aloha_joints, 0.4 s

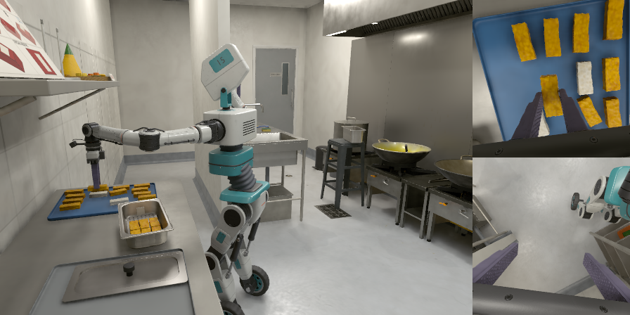R joints 153 -17 89 90 28 105 97, 233 -452 423, 0 0 -100, 0 100 0, 128. L joints 89 71 -82 69 -93 96 39, 467 562 91, 1 1 -100, 67 -75 0, 33. Torso joints 352. Base. Camera -719 1567 555, 41 -88 -23, -91 -42 -1
[1.554, 1.245, -1.432, 1.208, -1.625, 1.679, 0.688, 0.26, 2.666, -0.294, 1.557, 1.569, 0.490, 1.840, 1.697, 1.00, 0.352, 0.000, 0.000, 0.000]

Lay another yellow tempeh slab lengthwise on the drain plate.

[1.556, 1.396, -1.411, 1.352, -1.609, 1.710, 0.407, 0.24, 2.667, -0.294, 1.556, 1.569, 0.490, 1.840, 1.696, 1.00, 0.352, 0.000, 0.000, 0.000]
